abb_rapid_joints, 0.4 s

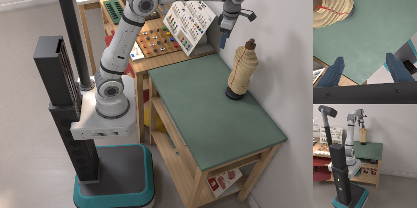R joints -12 18 82 0 79 41, 580 112 393, 1 0 -100, -48 -88 0, 73. Torso joints 486. Base. Camera 183 -897 1156, 6 65 -76, 100 -8 1
MoveAbsJ [-12.2,18.1,82.2,-0.1,79.3,41.0], vmax, fine, tool0;
g_MoveTo 72.9;
Set_torso [486.5];
Set_base [0.0,0.0,0.0];

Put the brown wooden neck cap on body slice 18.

MoveAbsJ [-12.2,17.5,83.1,-0.1,79.3,41.0], vmax, fine, tool0;
Set_base [-0.1,0.0,0.0];
